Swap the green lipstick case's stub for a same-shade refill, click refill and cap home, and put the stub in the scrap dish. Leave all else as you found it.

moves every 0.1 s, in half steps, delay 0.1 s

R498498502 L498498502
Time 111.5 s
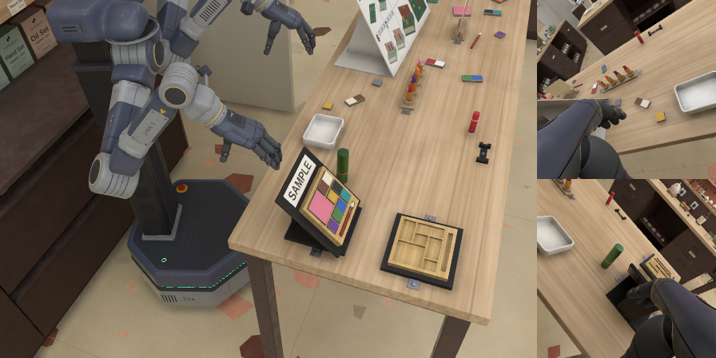C546 R473684446500600500600500494096t515488623i521606624m504606625r487607622l472604602e395690442 L496679542500600500400500506096t515512623i521394624m504394625r487393622l472396602e414679541

B500496495
B500487483
B500475468
B500464454
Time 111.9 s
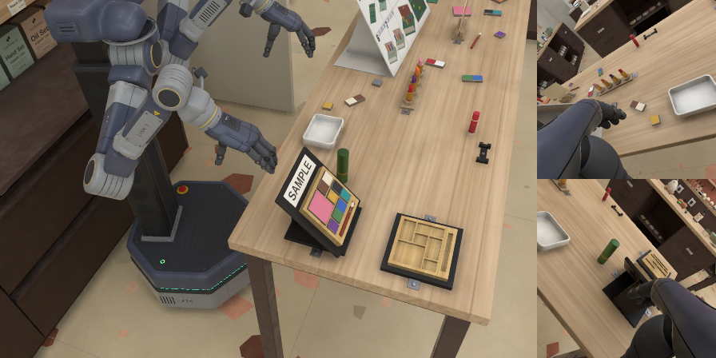C546 R469684440500600499600500491096t515488623i521606624m504606625r487607622l472604602e393689440 L496678536500600500400500509096t515512623i521394624m504394625r487393622l472396602e414679538

L496500491 B499455443
B499450436
B498449434
B498452437
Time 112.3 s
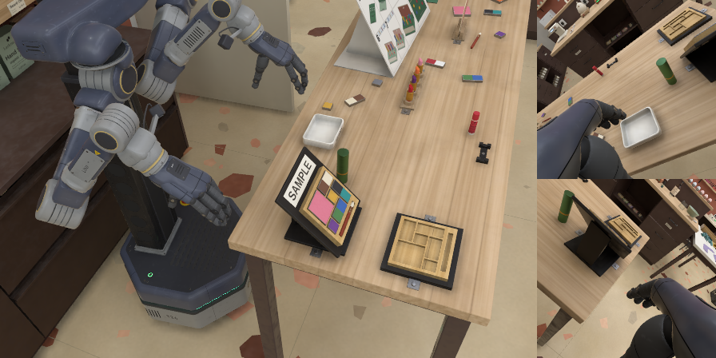C546 R444685407500600500596500473096t515488623i521606624m504606625r487607622l472604602e371690423 L487679496500600500404500527096t515512623i521394624m504394625r487393622l472396602e408679516

B499458444
B500466455
B500477470
B500489486
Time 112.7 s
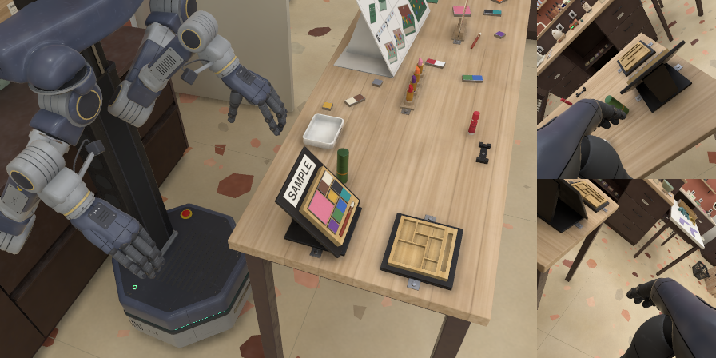C546 R416685382500600501591500458096t515488623i521606624m504606625r487607622l472604602e343689408 L473679463500600501409500542096t515512623i521394624m504394625r487393622l472396602e397679493

hold
hold
hold
hold
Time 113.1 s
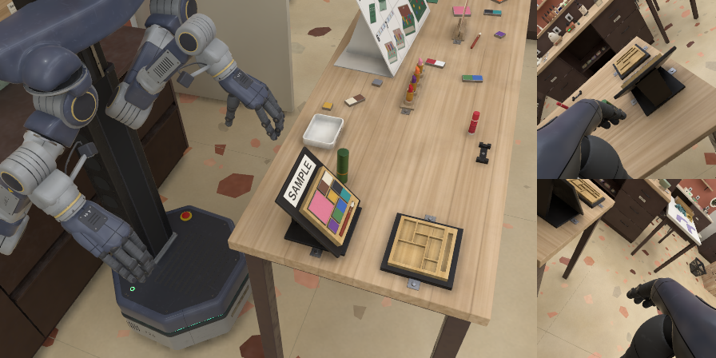C546 R416684383500600500591500458096t515488623i521606624m504606625r487607622l472604602e343689408 L474679464500600500409500542096t515512623i521394624m504394625r487393622l472396602e397679492

hold
hold
hold
hold
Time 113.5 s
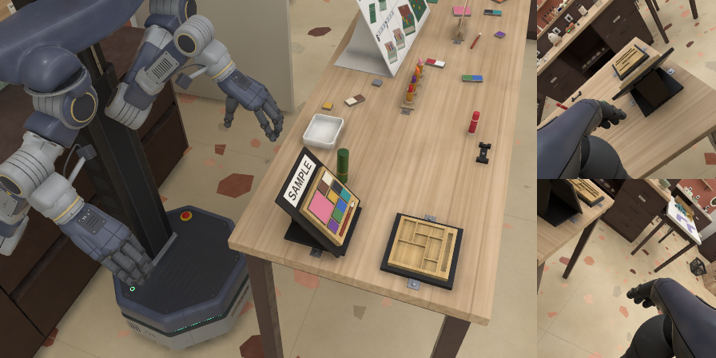C546 R415684382500600500590500457096t515488623i521606624m504606625r487607622l472604602e342689408 L473679463500600500410500543096t515512623i521394624m504394625r487393622l472396602e397679492

hold
Ri501500500r500495501
Rm501500500r500472499l501485506
Ri502500500m502500500r501440477l505454502
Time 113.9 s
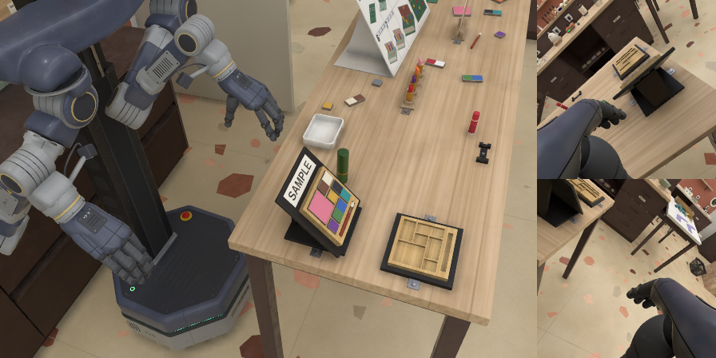C546 R416684382500600500591500458096t515488623i522606624m504606625r488604622l472604602e342689408 L473679463500600500409500542096t515512623i521394624m504394625r487393622l472396602e397679492

Rr502440452l507436478
Rr504464447l506451454
Rl504479458
Rl501499479
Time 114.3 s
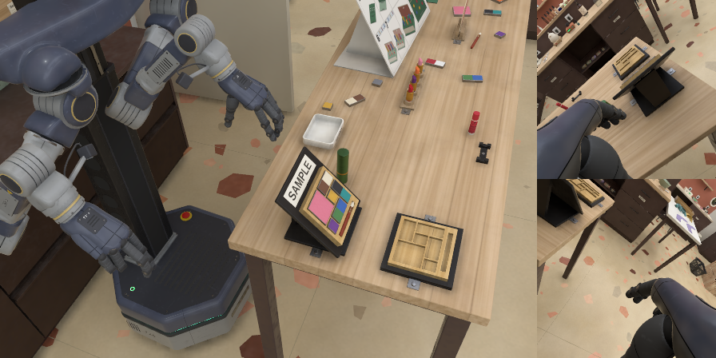C546 R416684382500600500591500457096t515488623i523606624m506606625r490539573l478537574e342689408 L473679463500600500409500543096t515512623i521394624m504394625r487393622l472396602e397679492

Rr500501497l500501493
Rl500501497
Li501500500r500505501
Rl501500498 Lm501500500r500528499l501515506
Rl501500499 Li502500500m502500500r501560478l505546502
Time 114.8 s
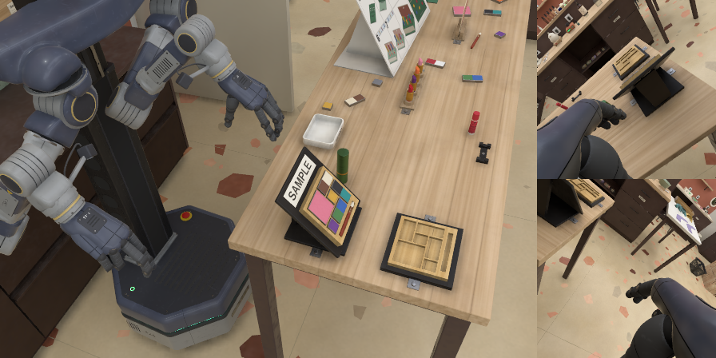C546 R416684382500600500591500458096t515488623i523606624m506606625r490541566l478539561e342689408 L473679463500600500409500542096t515512623i522394624m504394625r488396622l472396602e397679492

Lr502560452l507564478
Lr504536447l506549454
Ll503521458
Li501500500l500500478
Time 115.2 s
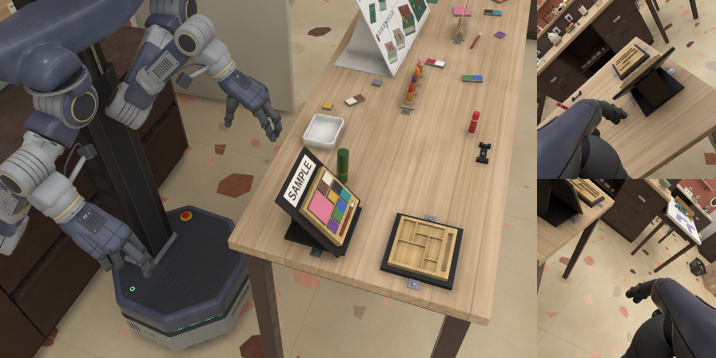C546 R416684382500600500591500458096t515488623i523606624m506606625r490541566l479539560e342689408 L473679463500600500409500542096t515512623i523394624m506394625r490460573l478463574e397679492

Ll500499493
R501500506t500506501i501490501m500493500 L502500502500502500500t500494501i500510501m500507500r500500499l501499496
R509500516502502498500t500512501i501485501m500488500 L507500504500504500500t500488501i500515501m500512500
R522502533507502495500i500486501m500488500 L515500507500508500500t500488501i500514501m500512500
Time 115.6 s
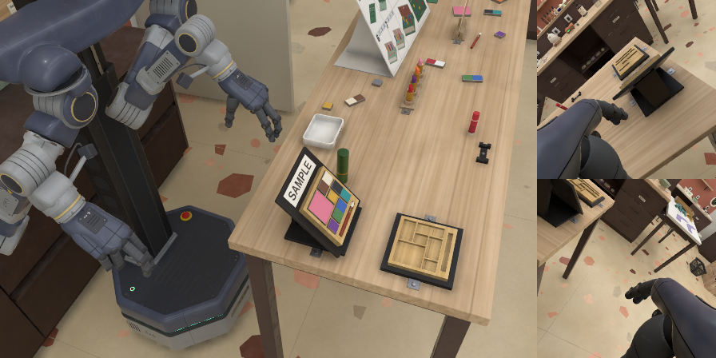C546 R416684382500600500590500457095t515491624i524600625m506603625r490541566l479539560e342690408 L474679463500600500410500543095t515509624i524400625m506397625r490460567l479461560e397679492

R540504555512504492500t500513500i500489500m500488500 L526502512500516500500t500487500i500511500m500512500
R551504570514506491500t500513500i500488500m500488500 L538502514498522500500t500488500i500511500m500512500
R559506580517506489500t500514500i500489500m500488500e531516496 L548504516498526500500t500487500i500511500m500512500
R562508586517508487500t500513500i500490500m500488500e533518497 L552504517500528500500t500487500i500511500m500512500
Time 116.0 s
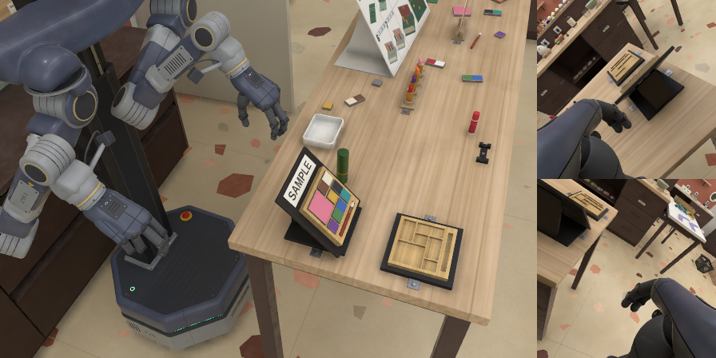C546 R426686395506599509589499454063t515507624i524583626m506587625r490541566l479539560e347692407 L480679465500600500416500555063t515493624i524416626m506413625r490460566l479461559e402678490

R560508586517508487500t500504500i500495500m501495500e539520498 L552504517500530500500t500490500i500505500m500510500
R560506586519508488500t500503500i500496500m501495500e545520499 L552504517498530500500t500497500i500505500m500505500
R562506586519508488500t500503500m500496500e549520500 L552502517498530500500t500498500i500502500m500504500
R562508586519506488500i500497500m500497500r500500499e551522502 L552504517500530500500i500503500m500501500
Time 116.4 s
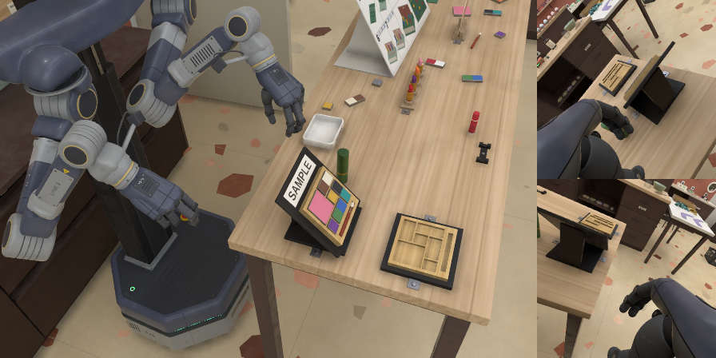C546 R440687414516596522586497448047t515515624i524576626m507578625r490541566l479539560e356696406 L492680468500600500431500572044t515483624i524425626m506424625r490460566l479461559e413674486

R560508584519506488500t500501500i500500499m500498500e554522503 L552504517500530500500t500492499i500505499m500505499r500500498l500500499
R560508584519508488500t500501500i500501500e556522506 L551504513498530500500t500499500i500501500m500501500r499500500l500501500
R562508586517508487500e559522510 L549506508498530500500t500499500i500499500
R561508588517508485500e560522515 L548506504498530500500r500500501l500500501
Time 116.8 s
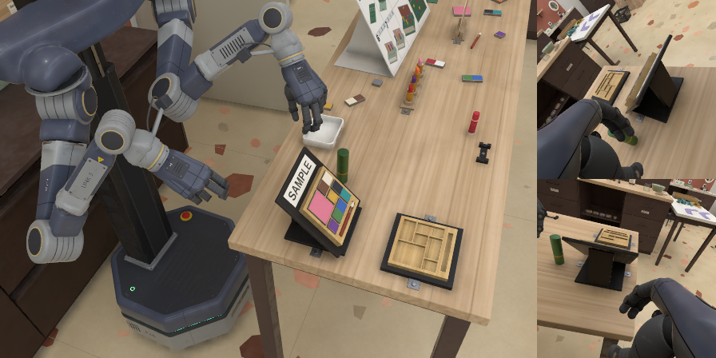C546 R454689432526590534582497443043t515518624i524575625m507575625r490541566l479539560e368700407 L504682470500600500449500586036t515479624i524428625m506427625r490460566l479461559e428669484

R560508586519508486500e561520521 L547508500500530500500t500501500
R560508586519508488500e563522523 L546510493500530500500i500499500
R562510586517508487500e561520529 L543510489498530500500
R564514583517508487500e554522536 L540510484498530500500
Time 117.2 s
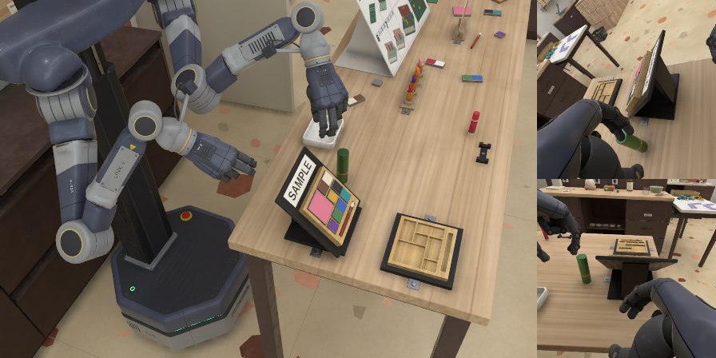C546 R468691451537582544579497438042t515518624i524576626m507575625r490540566l479539560e382705410 L515684469499600501471499596039t515481624i524426625m506426625r490460566l479461560e442666486

R568522573519508488500e540526541 L539512478498530498500
R573532560519508486500e526530544 L536512473498528498500
R573540542517508485500 L532510474500524500500
R565540524515506489500 L525508479500520500500
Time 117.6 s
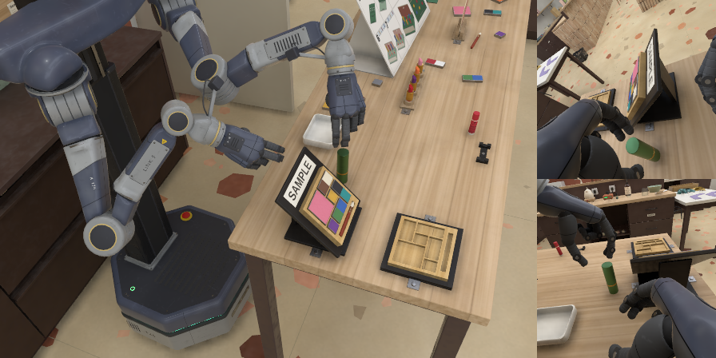C546 R485697466547571552575499434042t515518624i524576626m507575625r490540566l479539560e392710419 L523687463500600500493500600040t515481624i524426625m506426625r490460566l479461560e453662490

R547532510512504492500 L515506485498514500500
R526522501507504495500 L508502491498508500500
R509510498
hold
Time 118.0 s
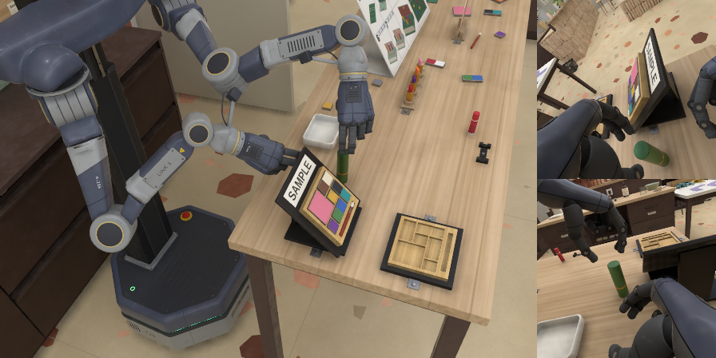C546 R494703468552565556573500432042t515518624i524576626m507575625r490540566l479539560e391714425 L527688460499600500502500600040t515481624i524426625m506426625r490460566l479461560e460660493

hold
hold
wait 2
R500498502
L497498504
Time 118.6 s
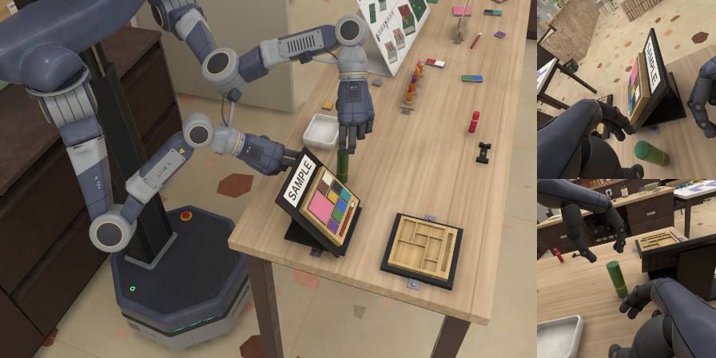C546 R494703468552565556573500431042t515518624i524576626m507575625r490540566l479539560e391714425 L527688460499600500502500600040t515481624i524426625m506426625r490460566l479461560e459660493

R498498502
hold
hold
L496508499
L492518498
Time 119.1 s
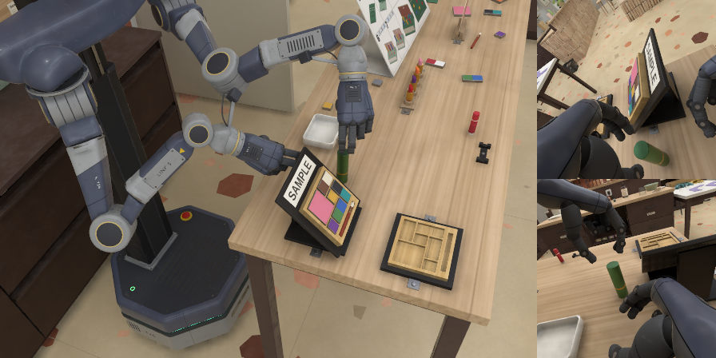C546 R494703468552565556573500431042t515518624i524576626m507575625r490540566l479539560e391714425 L526688460499600500502500600040t515481624i524426625m506426625r490460566l479461560e459660493

L492528498
L496534499
L496536499
L498536502e494514501
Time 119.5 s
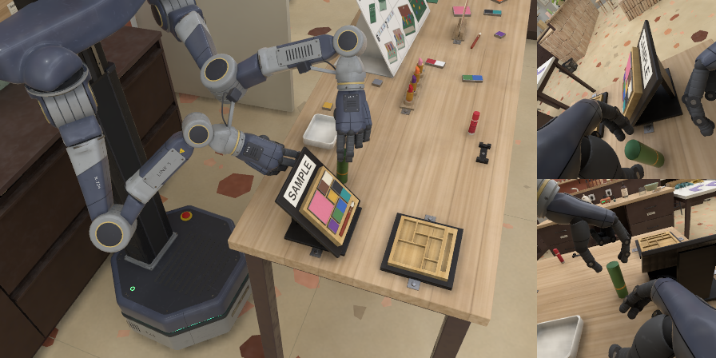C546 R494703468552565556573500431042t515518624i524576626m507575625r490540566l479539560e391714425 L525696459499600500502500600040t515481624i524426625m506426625r490460566l479461560e458665492

L498530502
L498522502
L499512504
hold
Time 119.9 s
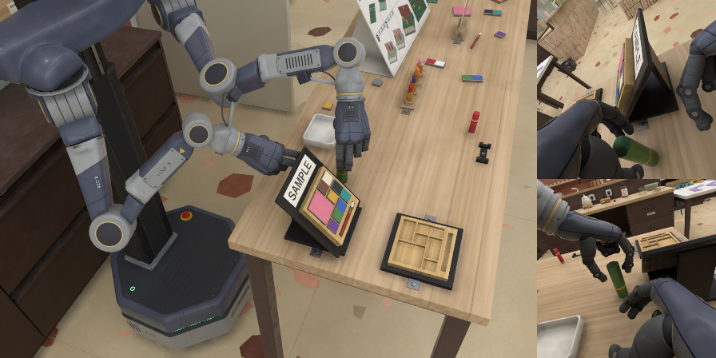C546 R494703468552565556573500431042t515518624i524576626m507575625r490540566l479539560e391714425 L525701459499600500502500600040t515481624i524426625m506426625r490460566l479461560e457667492

hold
L498498502
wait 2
Lt500492500i500509500m500508500
Lt500497500i500502500m500501500
Lt501488498i499506499m500506498r500500498l500500498
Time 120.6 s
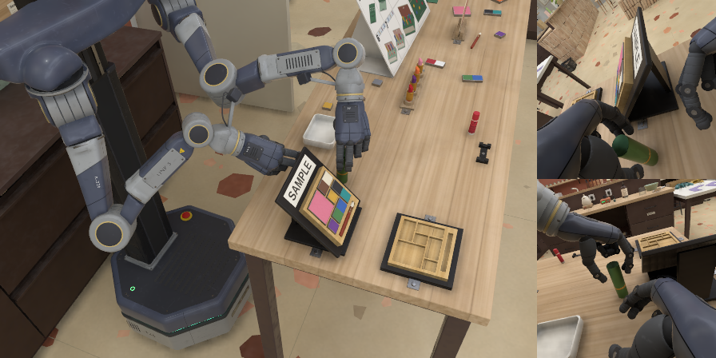C546 R494703468552565556573500431042t515518624i524576626m507575625r490540566l479539560e391714425 L525701459499600500502500600037t515480624i524427626m506427625r490460566l479461560e457667492

Lt500496500i500506500m500505500r500500499l501500500
Li500505500m500504500r499500500
Lt499500501i501504500m500503501r500500501l500500501
Lt500499500
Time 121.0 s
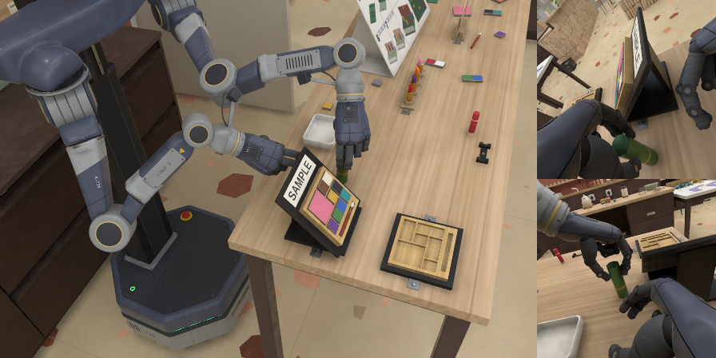C546 R494703468552565556573500431042t515518624i524576626m507575625r490540566l479539560e391714425 L525701459499600500502500600023t515473624i524434626m506434625r490460566l479461560e457667492

Lt501488497i499506498m500506498r500500498l500500498
Lt502480493i498510497m500509496r500500497
Ll501499497
L497492504t502481494i498511497m500509496r500500497l501499497
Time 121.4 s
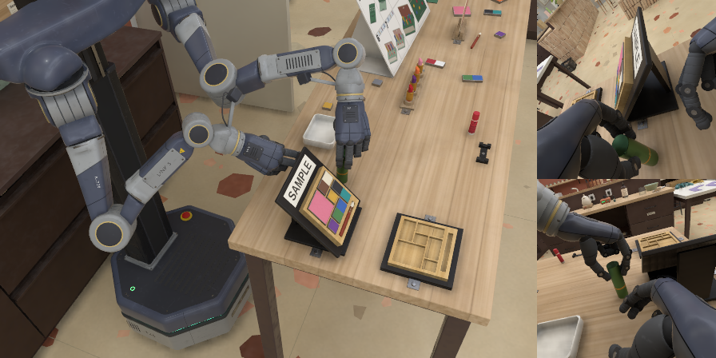C546 R494703468552565556573500431042t515518624i524576626m507575625r490540566l479539560e391714425 L525701459499600500502500600019t516470624i524436625m506436625r490460564l479461558e457667492

L495480505r500500497
L479476520t502481494m500510497l500500498
L457486542r500500497l500500498
L437494558e452524484
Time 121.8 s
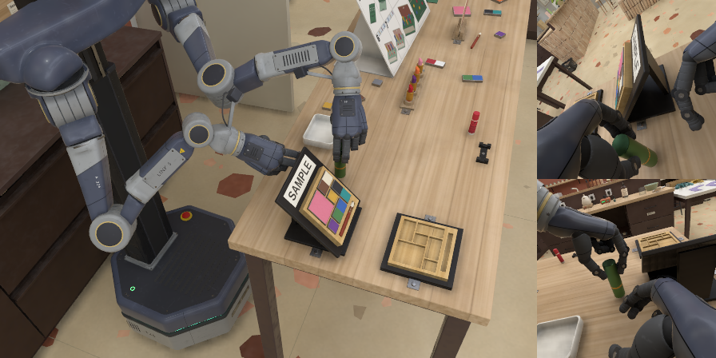C546 R494703468552565556573500431042t515518624i524576626m507575625r490540566l479539560e391714425 L523698462500600500502500600019t516470624i523436625m506436625r490460561l479460555e455667492

L427498567t502479493i499512497m500510496r500499497l500499498e446526485
R503504507 L429502565l500499498
R512512513 L442506555t501480494i499511497m500509496r500499498l500499498
R520522521 L462512537t501482494r500499498l500499498
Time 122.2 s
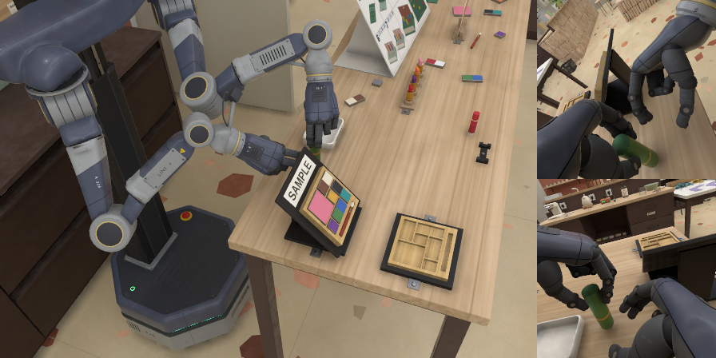C546 R495703468552565556573500431042t515518624i524576626m507575625r490540566l479539560e391714425 L508698476500600499502501600019t516470624i524436626m506436625r490459558l478459552e445673489

R525530526 L482518517t501484495i498509497m499508497
R526534530e515500507 L495516505t501485496i498508497m500507497r500499499
R524532530 Lt501486496m500506497r499498499
R521526527 Lt501487497i498507498
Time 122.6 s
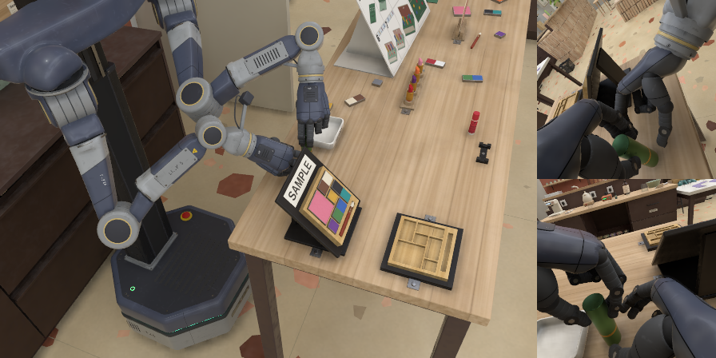C546 R500710474552565556573500431042t515518624i524576626m507575625r490540566l479539560e394715427 L505701479500600500502500600019t516471624i524437625m506436625r490458556l478458551e441677489

R518522522 Lt501486496
R513514517 Lt501485496
R505506507
R500500502
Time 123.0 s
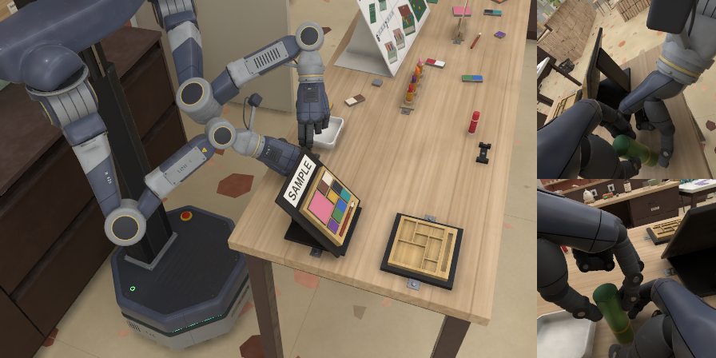C546 R504715478552565556573500431042t515518624i524576626m507575625r490540566l479539560e397715429 L505701479499600500502500600020t516471624i524436626m506436625r490457556l478458551e441677489

hold
hold
Rt500508500i500491500m500491500
Rt500512500i500487500m500488500
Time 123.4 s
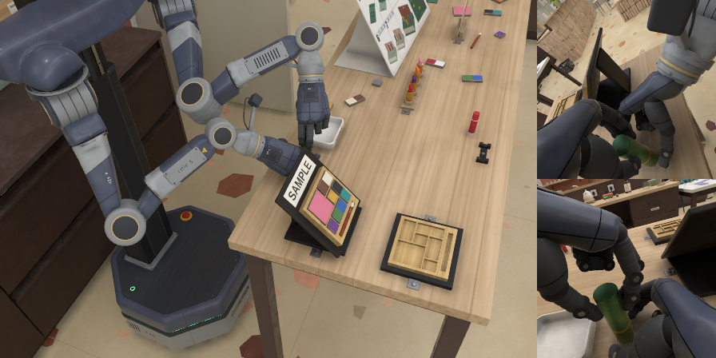C546 R504715478552565556573500431042t515518624i524576626m507575625r490540566l479539560e397715429 L505701479499600500502500600020t516471624i524436626m506436625r490457556l478458551e441677489

Ri500487500m500488500
Rt500506500i500493500m500494500
Rt500503499i499497499m500497499
Rt501515495i499492497m499493496r500500498l500501498
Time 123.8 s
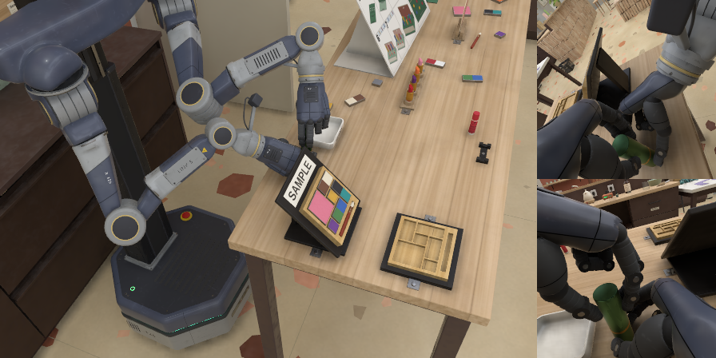C546 R504714478552565556573500431023t515526625i524564626m507565626r490540566l479539560e397715429 L505701479499600500502500600020t516471624i524436626m506436625r490457556l478458551e441677489

Rt502525491i498488495m499488494r500500497l501500497
Rt503527490i498487495m499488494l501500497
R498500502t503528489i498485495m499486494r500500497l501500497 L498494502
R498504502r500500497 L500486502
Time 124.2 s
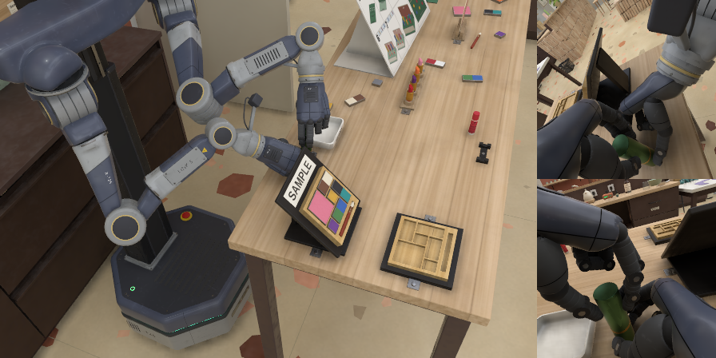C546 R504715478552565556573500431020t515528624i524563625m506564625r490540563l479539557e397715429 L505701479499600500502500600020t516471624i524436626m506436625r490457556l478458551e441677489

Rl500500498 L500476502
Ri497485495r500500497l500500498 L498466502e508476493
R500504500500500500500 L500450502e507448485
Rt502526491i497486495m500487495r500501497l500501498 L504430503e506414479
